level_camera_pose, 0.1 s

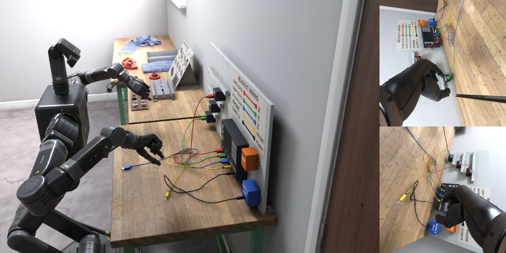R -138 716 1169, 69 71 -12, 18 0 98, 19, tips 15 23 124, 15 71 125, 7 43 74, -10 40 66, -22 39 59. L -251 716 1813, 62 70 35, -49 0 87, 20, tips 15 -22 124, 15 -71 125, 7 -44 74, -10 -41 66, -21 -39 60. Base. Camera 908, -1 44 90, 100 3 0
R466679542569571488518500598019t500500500i500500500m500500500r500500500l500500500 L437679703562570535451500587020t500500500i500500500m500500500r500500500l500500500 B500500500

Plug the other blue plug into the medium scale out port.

R465680543564576488520499598020l500500499 Lr500500499l499500500
